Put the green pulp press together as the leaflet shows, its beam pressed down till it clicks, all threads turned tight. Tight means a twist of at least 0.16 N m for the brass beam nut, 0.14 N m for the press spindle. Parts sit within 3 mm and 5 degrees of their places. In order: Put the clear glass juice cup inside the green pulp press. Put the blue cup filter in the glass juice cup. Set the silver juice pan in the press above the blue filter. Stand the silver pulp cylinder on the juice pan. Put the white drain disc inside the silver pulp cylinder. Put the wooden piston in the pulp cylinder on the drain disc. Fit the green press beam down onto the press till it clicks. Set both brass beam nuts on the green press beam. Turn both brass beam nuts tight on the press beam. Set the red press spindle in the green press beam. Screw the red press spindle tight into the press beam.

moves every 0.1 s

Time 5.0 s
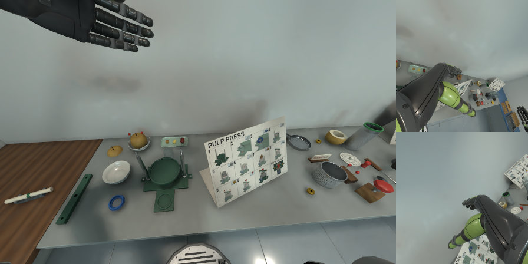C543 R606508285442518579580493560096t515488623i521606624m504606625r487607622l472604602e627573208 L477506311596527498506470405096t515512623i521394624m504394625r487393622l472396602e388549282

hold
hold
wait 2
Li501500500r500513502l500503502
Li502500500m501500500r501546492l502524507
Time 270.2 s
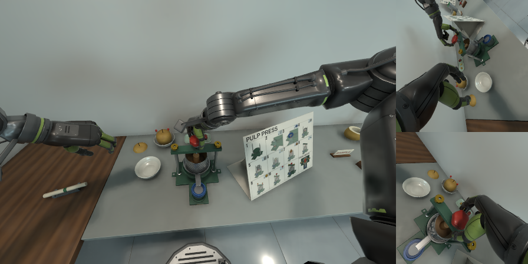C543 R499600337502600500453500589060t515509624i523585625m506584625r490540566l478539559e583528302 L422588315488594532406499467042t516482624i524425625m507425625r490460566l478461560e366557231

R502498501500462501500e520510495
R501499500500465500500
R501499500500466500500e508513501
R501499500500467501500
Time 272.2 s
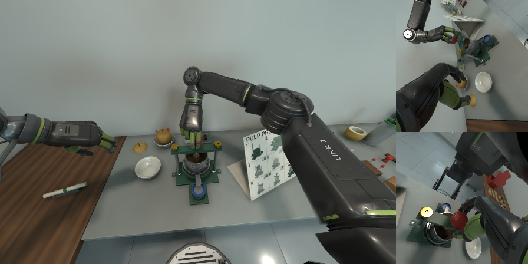C543 R500600337502600500489500401047t515514624i523576625m506577626r490540566l478539559e554552314 L422588314488594532406499467042t516482624i524425625m507425625r490460566l478461560e366557231

Rt501509499i500497500m500496499r500500498l501500499
Rt501517498i500495499m500494498r500500497l501500497
Rt501518497i499493499m500492498
R502500499500503500500t501518497i499491499m500490498r500500497l501500497
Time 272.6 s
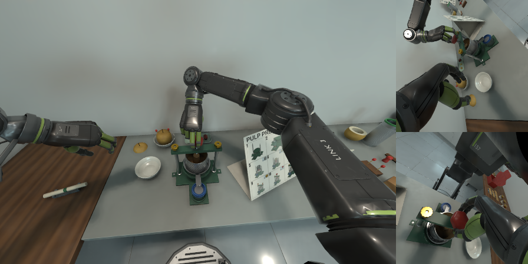C543 R500600337503600500489500401045t515517624i524576625m506577625r490540563l479539557e554552314 L422588314488594532406499467042t516482624i524425625m507425625r490460566l478461560e366557231

R501500499501522500500i499490499r500500497
R501500499501543500500m500489497l500500498e540502498
R502500499500552501500r500500497l500500498
R502500499500553501500e552497490
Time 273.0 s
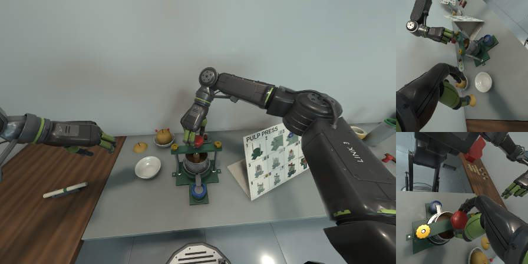C543 R500600337503600500441502419044t514517624i524576625m507576625r490540560l479539554e568553313 L422588314488594532406500467042t516482624i524425625m507425625r490460566l478461560e366557231

R501500499500554501500t503518497r500501497l500501498
R501500499500553500500e544485483
R502500499500550500500
R502500499500547501500r500501498l500501499e525472483
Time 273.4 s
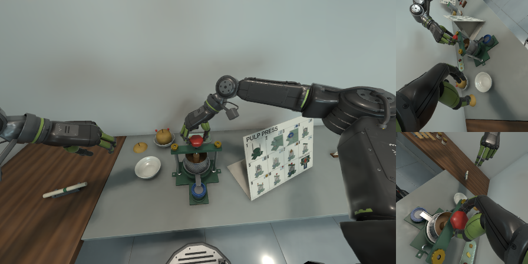C543 R499600337503600500400503493044t515517624i524576626m507576625r490541558l479540552e587547307 L422588314488594532406500467042t516482624i524425625m507425625r490460566l478461560e366557231

R502500499501542501500
R502500499501537500500
R502500499500534500500m499490498r499501499l500501499e496464489
R502500499500532500500
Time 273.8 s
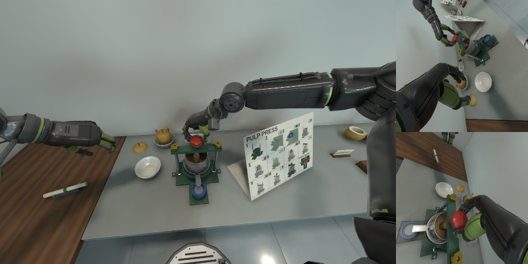C543 R499600337502600500411501546044t515517624i524576626m506576625r490542556l478542551e590532301 L422588315488594532406499467042t516482624i524425625m507425625r490460566l478461560e366557231

R502500498500532500500e489476495
R502501498500533500500e492495502
R502501498500534500500e492510508
R503501499500541499500e484513513
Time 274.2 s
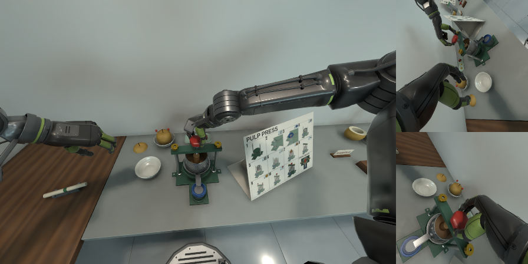C543 R499600337501600500446500584044t516517624i524576626m506576626r490542556l478542551e586528301 L422588314488594532406499467042t516482624i524425625m507425625r490460566l478461560e366557231

R502501499500549499500
R502501498500553499500
R502500499500554499500
R502500499500554499500t499517497r500501500e448495508
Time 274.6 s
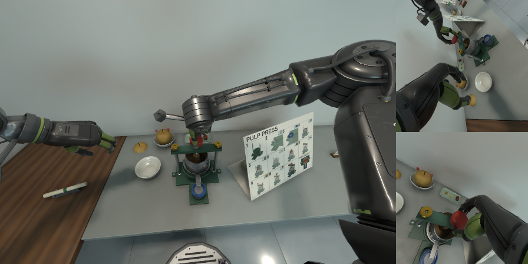C543 R499599338501600501522499598044t516517625i524576626m506576626r490542556l478542551e570527306 L422588315488594532406499467042t516482624i524425625m507425625r490460566l478461560e366557232

R502501499500554500500
R502501498500553500500e452500503
R502500498500553500500
R502500499499553499500e462510502
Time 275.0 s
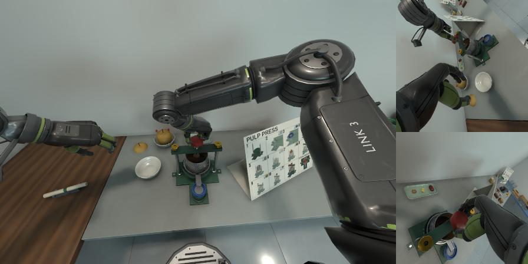C543 R500600338501600502580498560044t515516625i524575626m506575626r490543556l478542551e551528308 L422588315488594532406499467042t516482624i524425625m507425625r490460566l478461560e366557232

R502500499499552500500
R502499499500552500500e478525506
R502499498500549500500t501515498i499493499m501493498e482522505
R502499498500531500500t500506499i500498499m500497499e487507500
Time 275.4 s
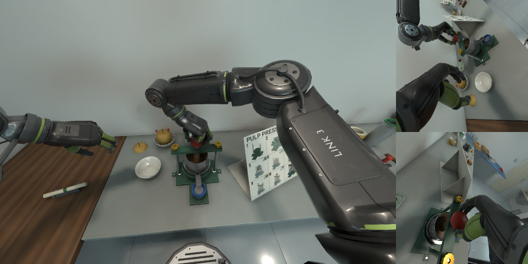C543 R500600337502600501598498481045t515516625i524575626m506575626r490543556l478542551e541536309 L422588314488594532406499467042t516482624i524425625m507425625r490460566l478461560e366557231

Rt500499500i500501500m500501500
Rt500497500i500503500m499503500
Rt500496500i500505500m500505500
Rt500493500i500509500m500508500r500500503l500499501
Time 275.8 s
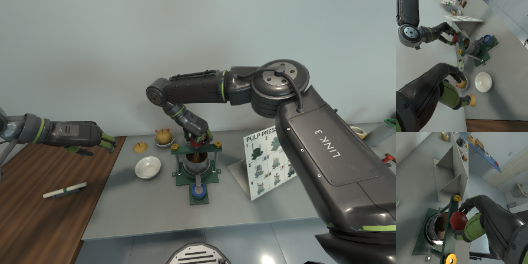C543 R500599337502600501597498477053t515512625i524579625m506580626r490543556l478542551e539535309 L422588314488594532406499467042t516482624i524425625m507425625r490460566l478461560e366557231

Rt500495500i500507500r500498506l501498505
Rt500498500r500499504l500498504
Rr500498505l501499506
R501499499t500501500r500499504
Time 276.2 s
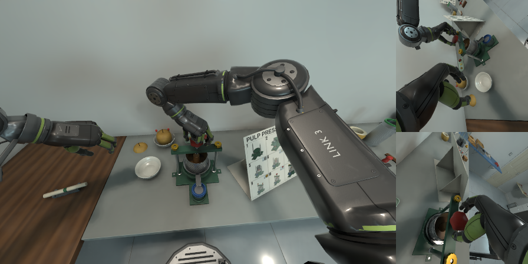C543 R500600337502600501597498478062t515508625i524585625m506584626r490542562l478540556e539535309 L422588314488594532406499467042t516482624i524425625m507425625r490460566l478461560e366557231

Rr500498503l501499504
Rr500500502l500500502
Rr500500502l500500501
R501499499500498500500
R501499499500481500500e507501501
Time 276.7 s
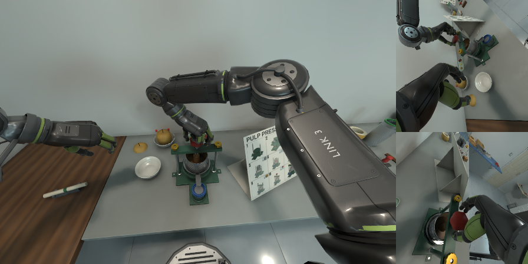C543 R500600337502600501598498479061t515509625i524585625m506585626r490540566l478539560e539535309 L422588314488594532406499467042t516482624i524425625m507425625r490460566l478461560e366557231

R501500499500460501500e510483496
R501500499500449501500e513469490
R502498498500447500500
R502499498500448500500
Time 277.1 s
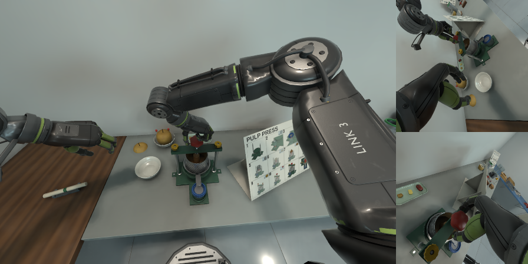C543 R500600338501600501589498546061t515509625i524585625m506585626r490540566l479539560e547526307 L422588314488594532406500467042t516482624i524425625m507425625r490460566l478461560e366557231

R502499499500448500500
R501499500500448500500
R501499499500447500500e544499496
R501499498500447500500
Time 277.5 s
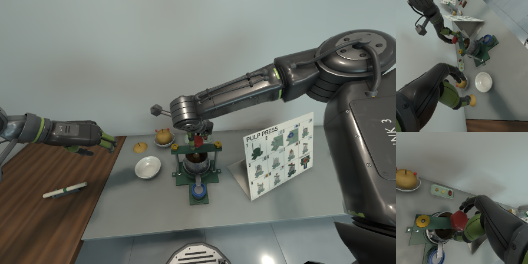C543 R499600338501600501528499596061t515509625i524585625m506585626r490540566l479539560e564524306 L422588315488594532406499467042t516482624i524425625m507425625r490460566l478461560e366557232

R501499498500448501500e549508493
R501499499500450501500
R502499499500452500500e539513492
R502500500500456500500
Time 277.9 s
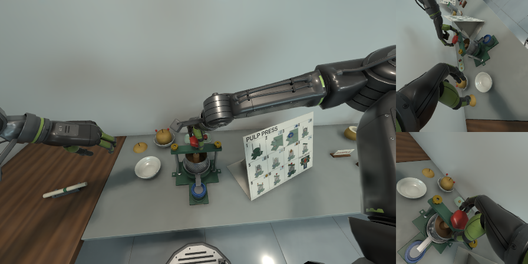C543 R499600337502600501453500588061t515509625i524585625m506585626r490540566l479539560e583529303 L422588315488594532406499467042t516482624i524425625m507425625r490460566l478461560e366557232

R501499501500462501500e521511495
R501499500500466501500
R501499499500467501500
R501499499500467500500e506518504
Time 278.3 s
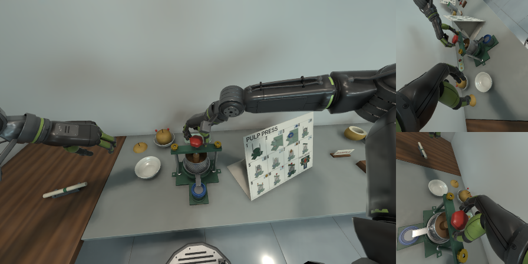C543 R499601337502600500414501551061t515509625i524585625m506585626r490540566l479539560e591535301 L422588315488594532406500467042t516482624i524425625m507425625r490460566l478461560e366557231

R501499500500466500500
R501499500500464500500
R502500499500460500500e490528512
R501499499500456500500
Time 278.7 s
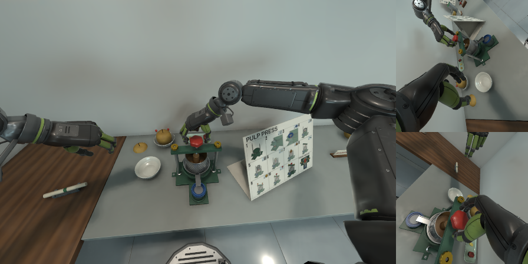C543 R499601337502600500400502499061t515509625i524585625m506585626r490540566l479539560e589546305 L422588314488594532406499467042t516482624i524425625m507425625r490460566l478461560e366557231

R501499499500452500500e470521516
R501500499500449500500
R500499499501447501500e453509515
R500499498501447500500
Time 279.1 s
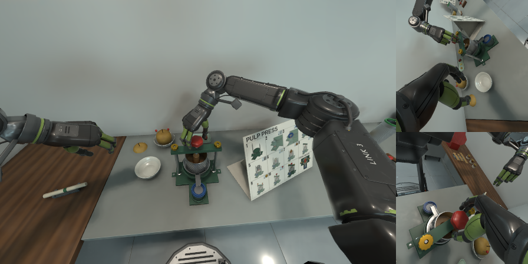C543 R499601337502600500428501430061t515509625i524585625m506585626r490540566l479539560e573553312 L422588314488594532406499467042t516482624i524425625m507425625r490460566l478461560e366557231

R502499499501447499500e446500508
R502499499500450499500t500504500i500495500m501495500
R502499499500469499500
R502499499501489499500t500504500i500495500m500495500
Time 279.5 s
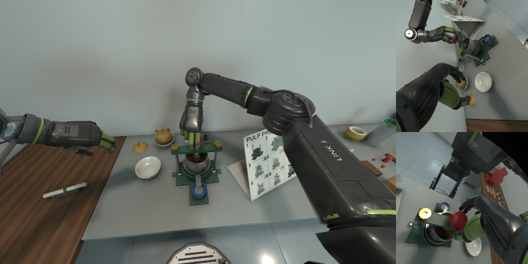C543 R499600336502600499484499401057t515511625i524582626m506582626r490540566l479539560e555553314 L422588314488594532406499467042t516482624i524425625m507425625r490460566l478461560e366557231

Rt500504500i500495500m500494500
Rt500504500i500495500m500494500
Rt500504500i500495500m500494500
Rt500499500i500495500m500499500
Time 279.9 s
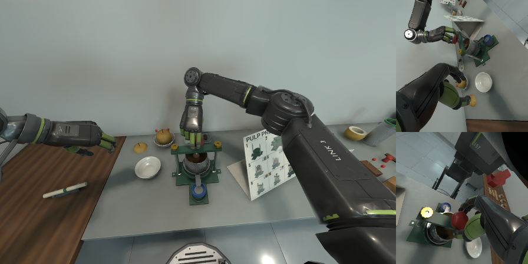C543 R500600337502600500488500401048t515514625i524577626m506577626r490540566l479539560e554553314 L422588314488594532406499467042t516482624i524425625m507425625r490460566l478461560e366557231

Rt501506499i499497499m500496498r500500499
Rt501513498i499495499m500493498r500500497l500500497
Rt501519497i499492498m500490497l501500497
R501499499500504501500r500500497
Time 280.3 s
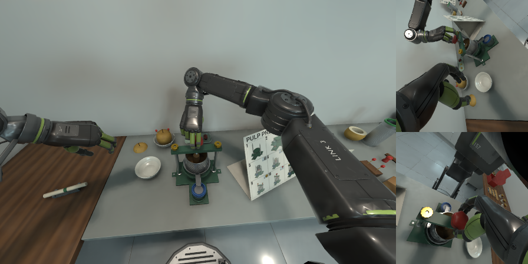C543 R500600337503600500488501401045t515516624i524576625m507576625r490540564l479539557e554553315 L422588314488594532406499467042t516482624i524425625m507425625r490460566l478461560e366557231

R501500499500522500500i499490498m499489497r500500497l501501498e519498499
R501500499500542500500l501500498
R501500499500551500500r500500497l500500498
R501500500500553501500l500500498e551497490
